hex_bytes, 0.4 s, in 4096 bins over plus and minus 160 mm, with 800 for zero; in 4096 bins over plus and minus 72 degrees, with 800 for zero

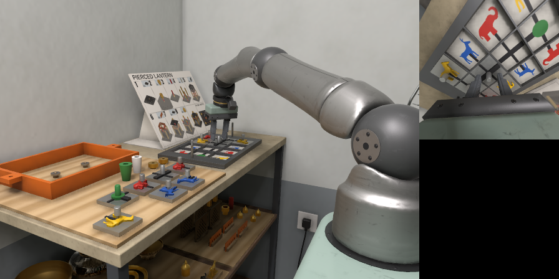R 38 282 1212, -7 99 14, -90 0 -43, 36. Base. Camera 328, 0 24 97, 100 -1 0

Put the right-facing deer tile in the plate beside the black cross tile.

94993F66B7FE81C7E5AC2800800800
